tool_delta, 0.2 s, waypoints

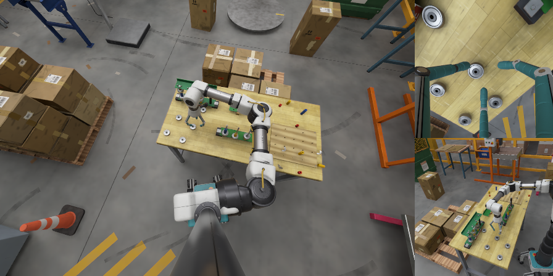R -81 951 481, 0 100 -1, -4 -1 -100, 61, tips 0 -37 199, 32 19 199, -32 19 199. Base. Camera 1047, 0 93 36, 100 0 0

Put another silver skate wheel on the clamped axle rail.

R468493539501499500500t500500500i500500500m500500500 B500500500
